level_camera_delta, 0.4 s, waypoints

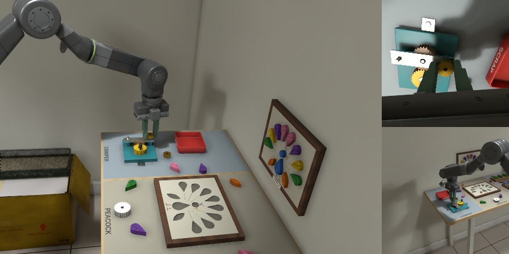R -82 622 1064, 0 100 0, 90 0 44, 25. Camera 680, 5 48 88, 100 -10 0

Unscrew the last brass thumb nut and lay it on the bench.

R500500500500394500488
